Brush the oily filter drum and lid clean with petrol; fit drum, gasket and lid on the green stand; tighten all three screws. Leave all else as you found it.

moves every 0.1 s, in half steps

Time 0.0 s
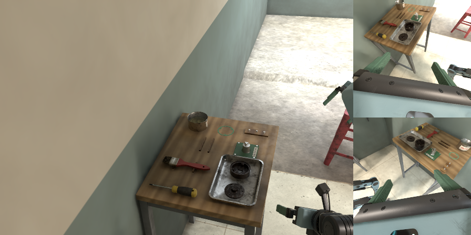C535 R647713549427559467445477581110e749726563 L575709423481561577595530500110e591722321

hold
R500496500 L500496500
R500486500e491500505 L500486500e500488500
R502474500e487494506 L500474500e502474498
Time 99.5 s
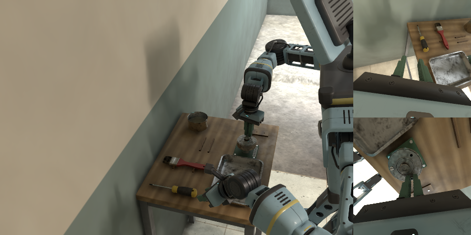C535 R563745560500600500420500560008e602678626 L508720453449571549569500572031e587688370

R500502500
hold
hold
R500502500500502500510
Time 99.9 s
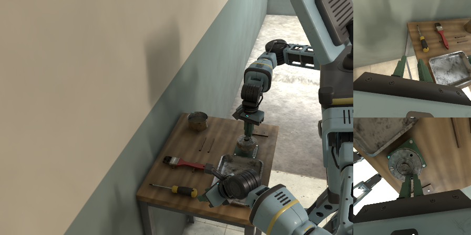C535 R563745560500600500420500560008e602678626 L508720453449571549569500572031e587688370

R500502500500502500506
hold
hold
hold
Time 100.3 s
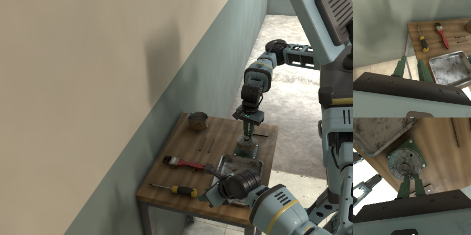C535 R563746560500600500421500561014e602678626 L508720453449571549569500572031e587688370

hold
hold
hold
R500486500
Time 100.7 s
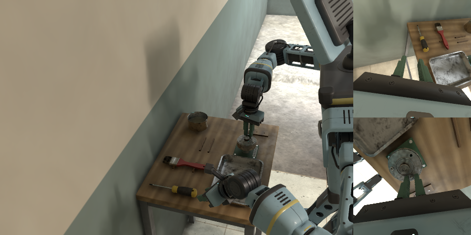C535 R563746560500600500421500561014e602678626 L508720453449571549569500572031e587688370

R501470504500500500503
R505464525500508500500
R511470548500516500503e536474531
R518490571500522500500
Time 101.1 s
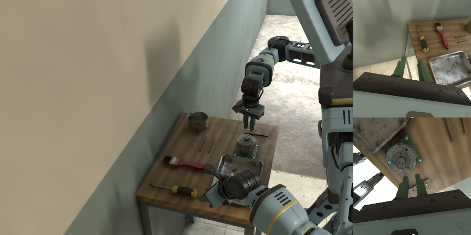C535 R564739566500600500424500565019e606674630 L508720453449571549569500572031e587688370

R522508584500526500500
R521532580500524498500
R516546569500516500500
R513560554500508500500
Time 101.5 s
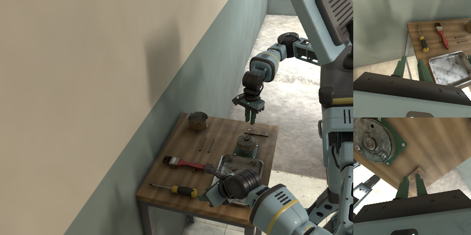C535 R568743580500600500435500576019e620676638 L508720453449571549569500572031e587688370

R509564540
R505554521
R501536508
R500518502
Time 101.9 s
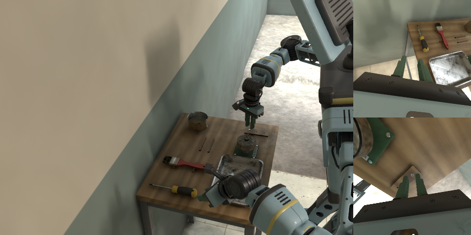C535 R570755588500600500437500577019e624680639 L508720453449571549569500572031e587688370

R500508500
hold
hold
hold
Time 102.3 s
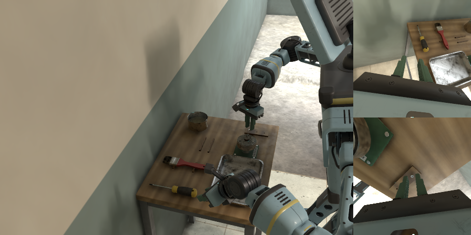C535 R570757588500600500437500577019e624681639 L508720453449571549569500572031e587688370

hold
hold
R498506498
R496514497
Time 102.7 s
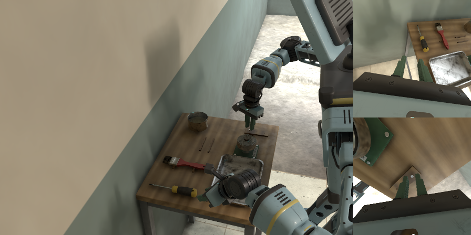C535 R570757588500600500437500577019e623681639 L508720453449571549569500572031e587688370

R496518499
R498514500
R500508500
hold
